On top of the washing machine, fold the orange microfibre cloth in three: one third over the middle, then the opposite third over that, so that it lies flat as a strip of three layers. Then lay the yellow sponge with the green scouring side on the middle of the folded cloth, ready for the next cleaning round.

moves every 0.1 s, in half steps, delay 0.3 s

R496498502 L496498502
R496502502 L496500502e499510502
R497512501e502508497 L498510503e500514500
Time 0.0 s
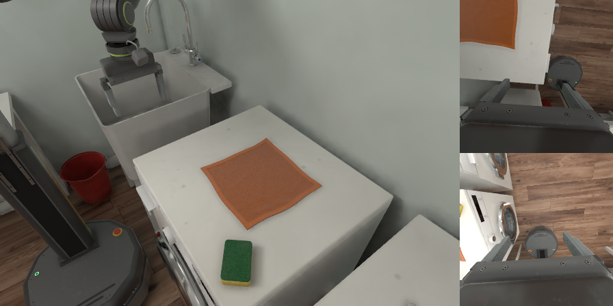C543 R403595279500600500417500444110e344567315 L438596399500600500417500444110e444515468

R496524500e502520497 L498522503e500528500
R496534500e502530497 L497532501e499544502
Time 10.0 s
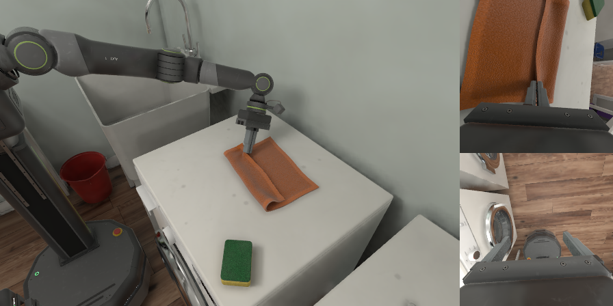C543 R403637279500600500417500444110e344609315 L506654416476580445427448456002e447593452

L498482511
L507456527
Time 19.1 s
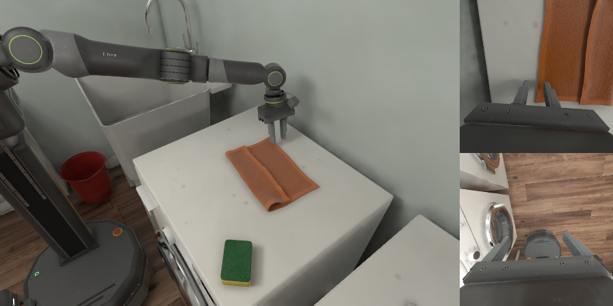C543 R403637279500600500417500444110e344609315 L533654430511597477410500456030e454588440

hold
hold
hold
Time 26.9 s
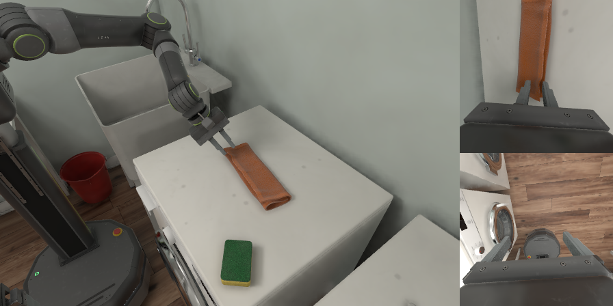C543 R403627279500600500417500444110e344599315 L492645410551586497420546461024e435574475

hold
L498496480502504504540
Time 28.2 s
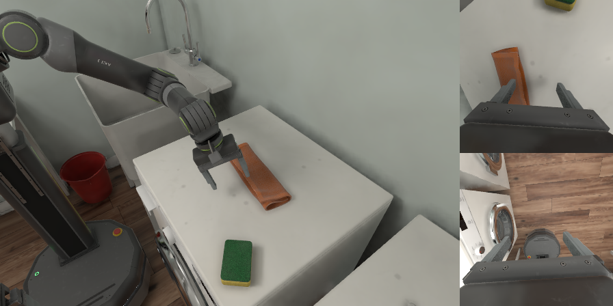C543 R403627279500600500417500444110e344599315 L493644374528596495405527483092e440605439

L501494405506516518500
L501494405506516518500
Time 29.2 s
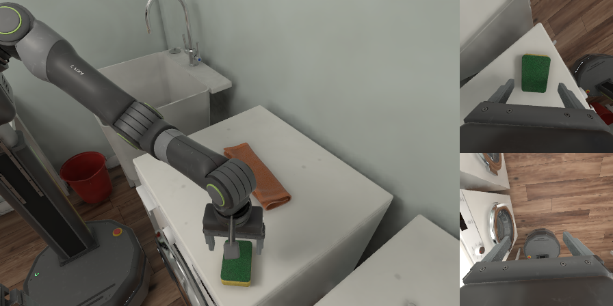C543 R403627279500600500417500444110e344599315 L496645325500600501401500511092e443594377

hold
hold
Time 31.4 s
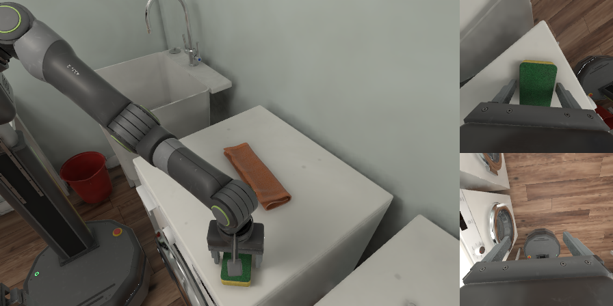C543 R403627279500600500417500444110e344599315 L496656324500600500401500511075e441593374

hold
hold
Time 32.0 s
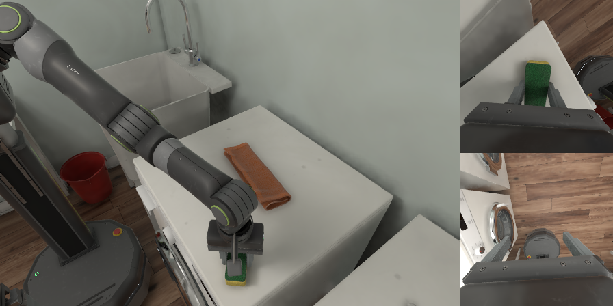C543 R403627279500600500417500444110e344599315 L496656325500600500401500511044e441593374

hold
L495474504
L496448507499498497500
L501430526499492497500
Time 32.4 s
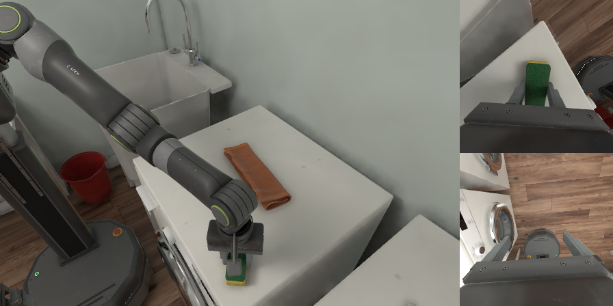C543 R403627279500600500417500444110e344599315 L496656325500600500401500511042e441593374

L504430551500486500500
L510452576499480502500
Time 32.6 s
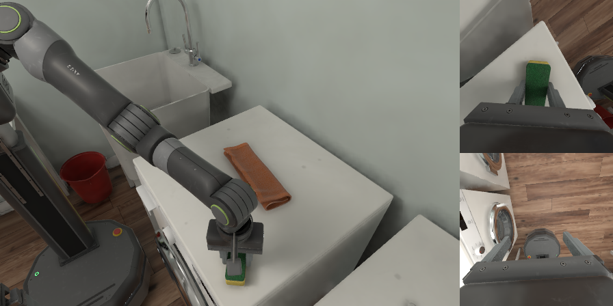C543 R403627279500600500417500444110e344599315 L496654325500600500401500511042e441593374

L513480594499476502500
L517494604502474501500
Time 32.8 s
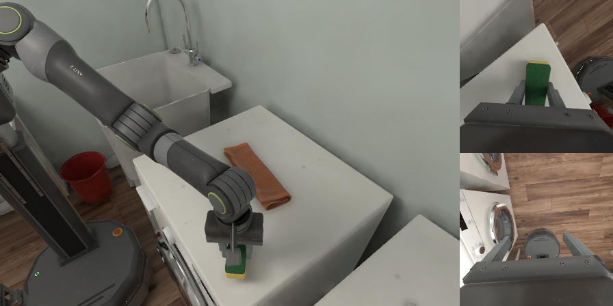C543 R403627279500600500417500444110e344599315 L496647327501600500400501509042e442595378

L518496602502476501500
L516496601500476500500
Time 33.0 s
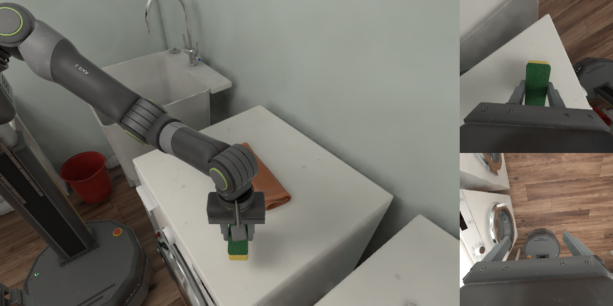C543 R403627279500600500417500444110e344599315 L498641334501600499400501501042e445596386

L515498603500476500500
L515498603500476500500
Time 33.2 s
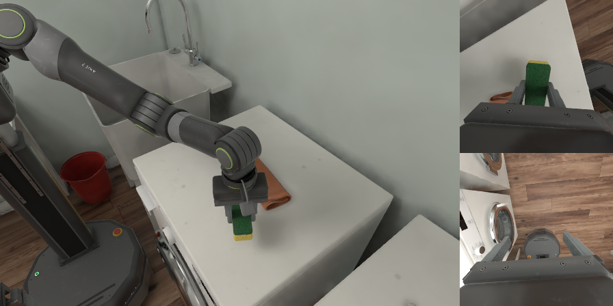C543 R403627280500600500417500444110e344599315 L500640346500600500400500491042e447598396

L516498601500476500500
L516498601500476500500
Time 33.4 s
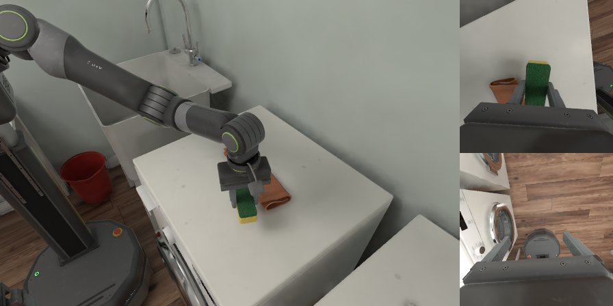C543 R403627279500600500417500444110e344599315 L502640357500600500402500482042e449598407

L516500601500478500500
L515516591500484500500
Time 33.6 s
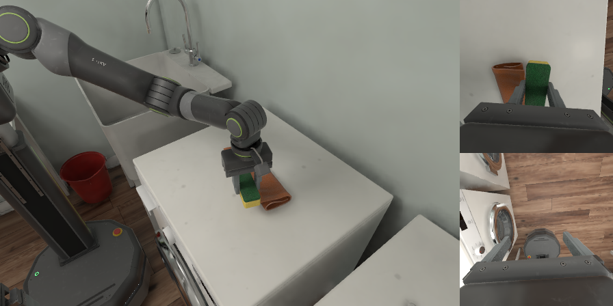C543 R403627279500600500417500444110e344599315 L504640368500600500404500473042e450597417

L512534577500492500500
L506542548
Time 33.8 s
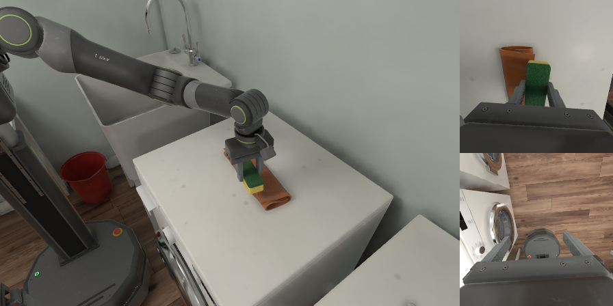C543 R403627279500600500417500444110e344599315 L506640380500600500407500464042e450595427

L500540519
L496522502
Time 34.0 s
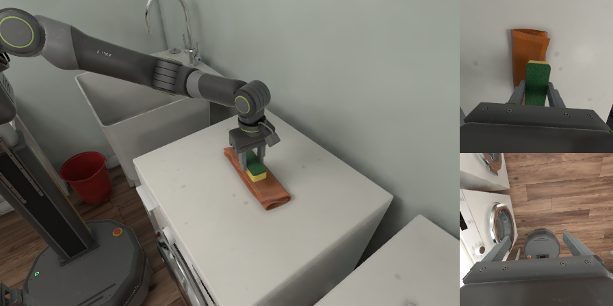C543 R403627280500600500417500444110e344599315 L509642390500600500409500458042e450592435

hold
hold
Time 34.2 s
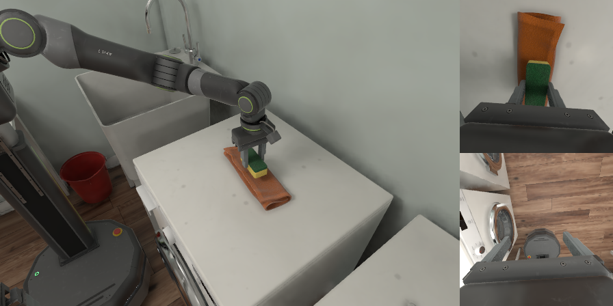C543 R403627280500600500417500444110e344599315 L510647396500600500410500457042e449592438

L496498502
L497498501500498500540
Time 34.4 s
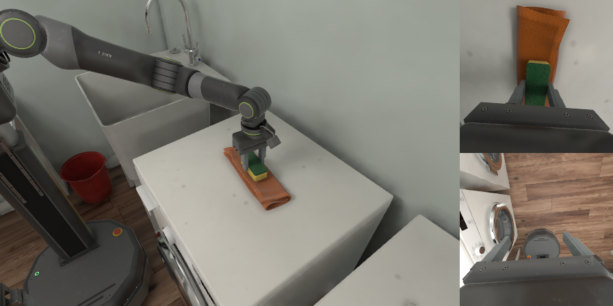C543 R403627279500600500417500444110e344599315 L510650396500600500410500457042e448594437

L497498501
hold
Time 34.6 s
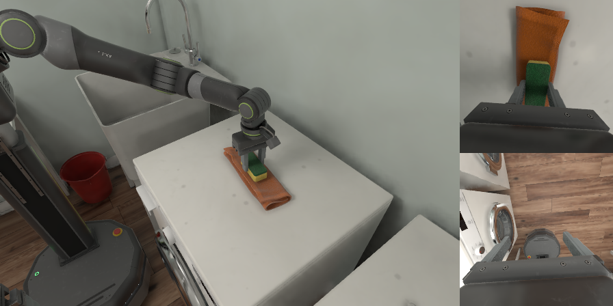C543 R403627279500600500417500444110e344599315 L510650396500600500410500457042e448594437

hold
hold
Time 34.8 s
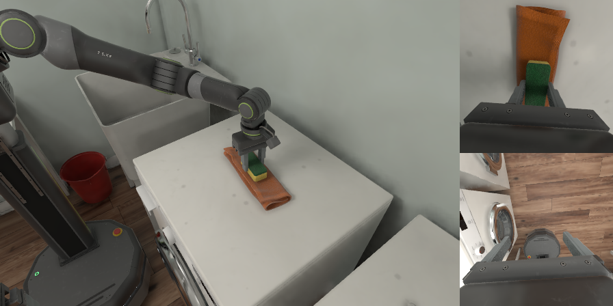C543 R403627279500600500417500444110e344599315 L510651396500600500410500457042e448594437

hold
hold
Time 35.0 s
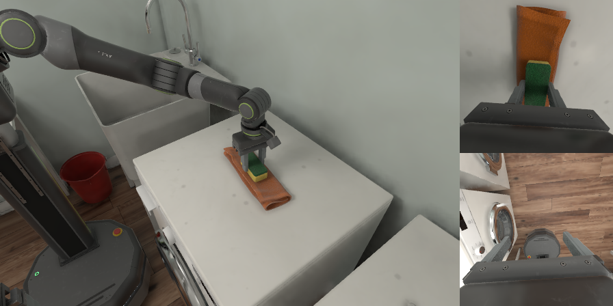C543 R403627279500600500417500444110e344599315 L510651396500600500410500456051e448594437

hold
L497494501
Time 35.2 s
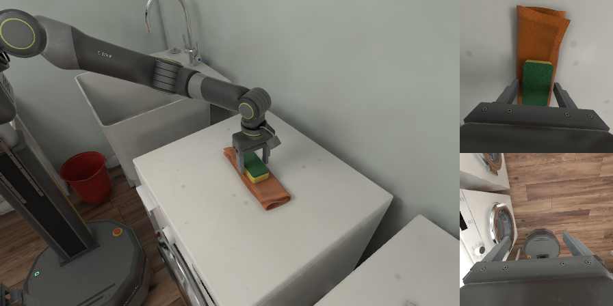C543 R403627279500600500417500444110e344599315 L510651396500600500410500456080e448594437

L497478501
L495460501
L490440501
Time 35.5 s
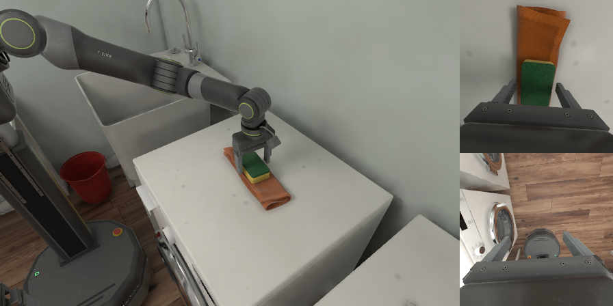C543 R403627279500600500417500444110e344599315 L510651396500600500410500456082e448594437

L486424503
L484418504
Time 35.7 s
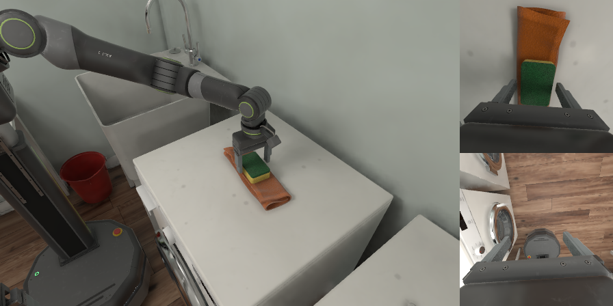C543 R403627279500600500417500444110e344599315 L510649396500600500410500456082e448593438

L479422504
L479434504
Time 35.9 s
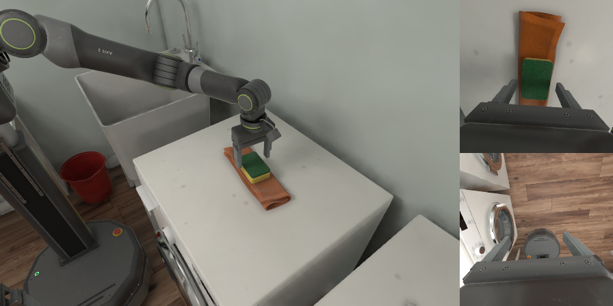C543 R403627279500600500417500444110e344599315 L509643396500600500410500456082e449590440

L482448503
L489470503
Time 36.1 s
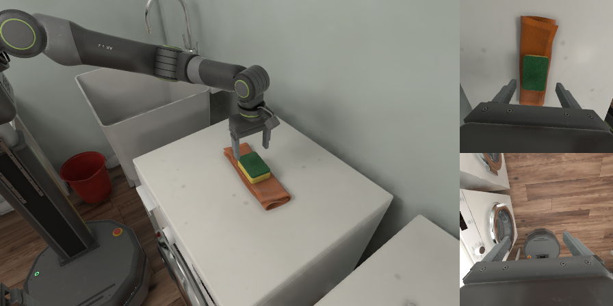C543 R403627279500600500417500444110e344599315 L508634397500600500410500456082e451585443

hold
hold
